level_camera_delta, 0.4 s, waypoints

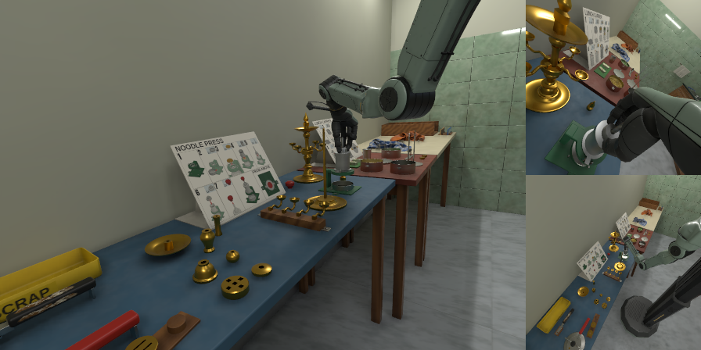R 310 177 1117, -1 100 0, 66 1 75, 27, tips 20 33 149, 30 80 149, 8 80 150, -13 51 68. Base. Camera 357, -2 23 97, 100 8 0

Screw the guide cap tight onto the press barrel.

R500502502500570500486t501515496i499495499m500492497r500499502 B500500500
